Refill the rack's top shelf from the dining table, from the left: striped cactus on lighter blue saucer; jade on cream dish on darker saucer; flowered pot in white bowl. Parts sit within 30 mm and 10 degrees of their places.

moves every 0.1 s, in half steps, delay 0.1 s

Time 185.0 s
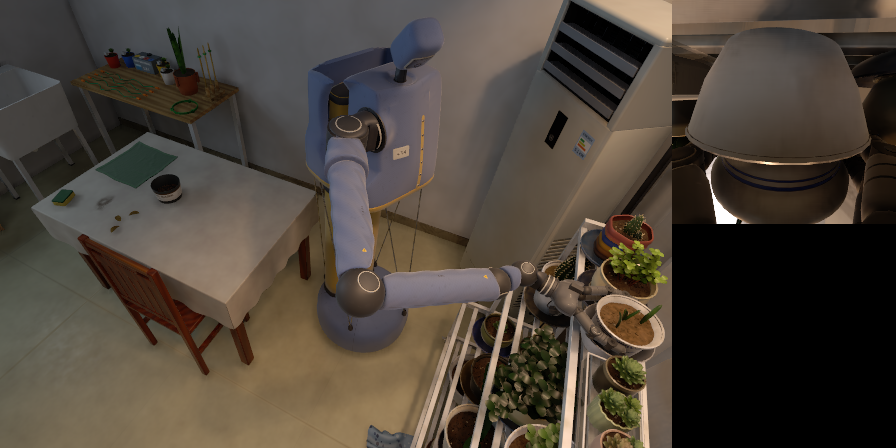C546 R691729379581507442558500581141t500420677i515584678m485582678e515696385

R447492544i500495501e466496498
R438490547m500499500e453498501
R435492548i500498500e451504502
R430490548e448504503
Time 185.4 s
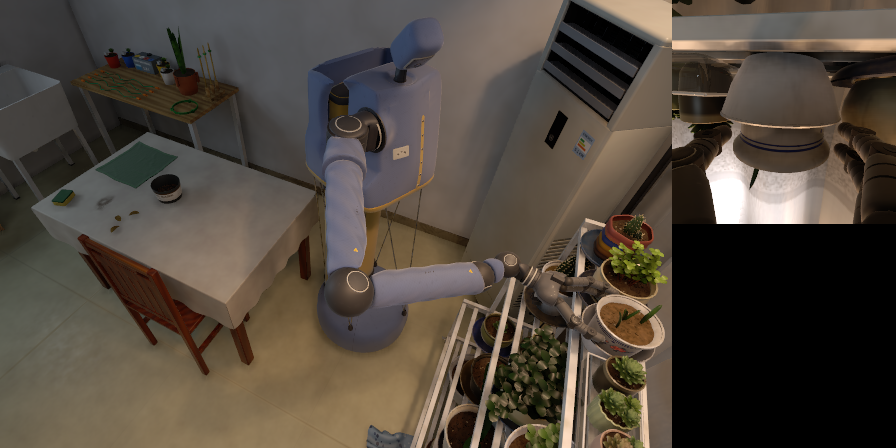C546 R680728387581507442558500581138t500420677i515580678m485580678e508695385

R426486548500502500500e447502505
R428486542e447506507
R435488537e451506507
R449490530
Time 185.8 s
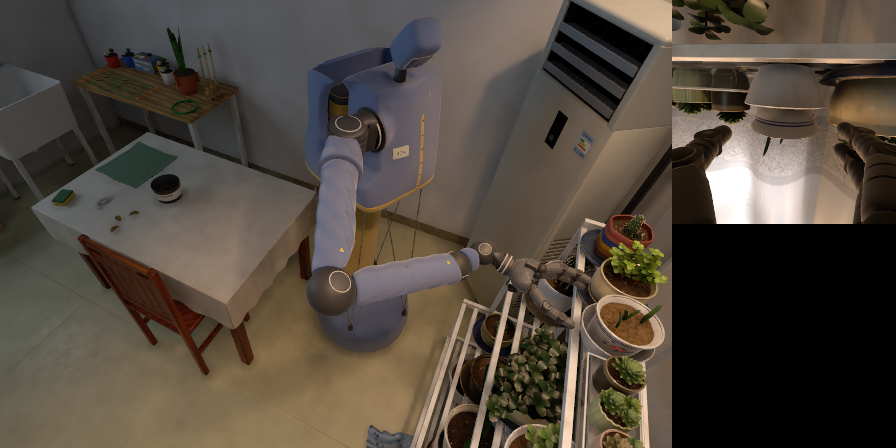C546 R664726396581507442559500581137t500419677i515579678m485580678e498695386

R465490524
R483496514
hold
hold
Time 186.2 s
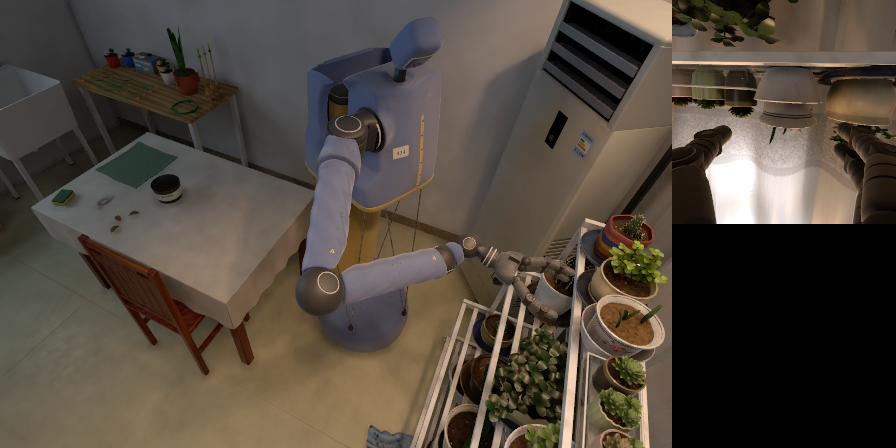C546 R656724401581507441559500581137t500419677i515579678m485580678e492697387

hold
hold
hold
hold
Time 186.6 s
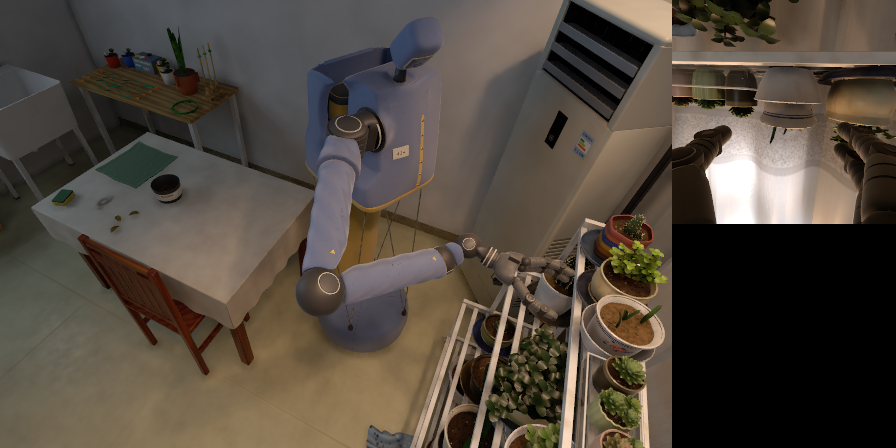C546 R656724400581507441559500581137t500419677i515579678m485580678e492697387

hold
R500498504
hold
hold
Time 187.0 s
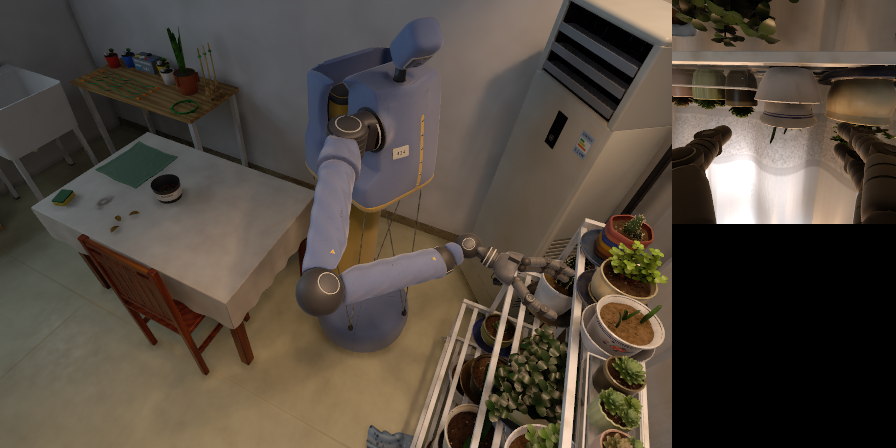C546 R656724401581507441559500581137t500419677i515579678m485580678e492697387

hold
hold
hold
hold
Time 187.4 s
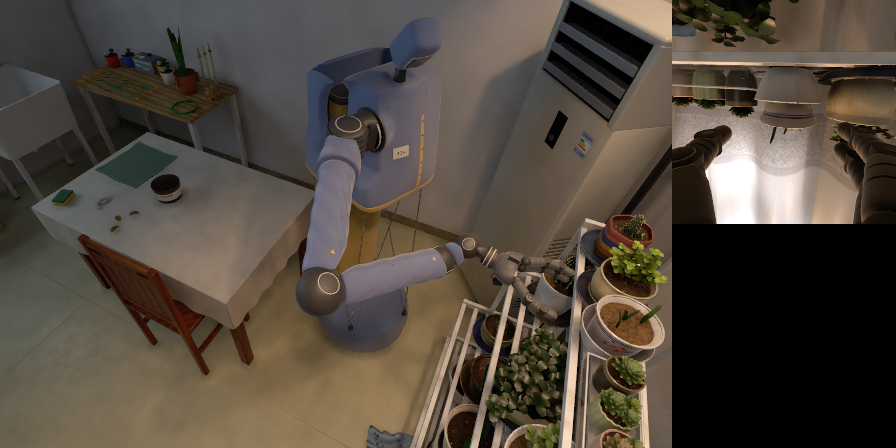C546 R656724401581507441559500581137t500419677i515579678m485580678e492697387

done
